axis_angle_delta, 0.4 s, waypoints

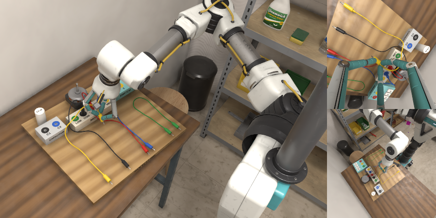R 556 -27 982, 25 -4 -97, 96 -14 26, 11, tips 0 -22 200, 7 0 197, -7 0 197. Camera 64 488 1807, 30 -60 -74, -81 -57 13

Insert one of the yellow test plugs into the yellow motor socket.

position: 6.7 -10.0 0.1; rotation: -0.14 -0.99 0.00 30.2; gripper: 1.2; thumb: 0.0 0.0 0.0; index: -1.5 -0.2 -0.6; middle: 1.5 -0.2 -0.5
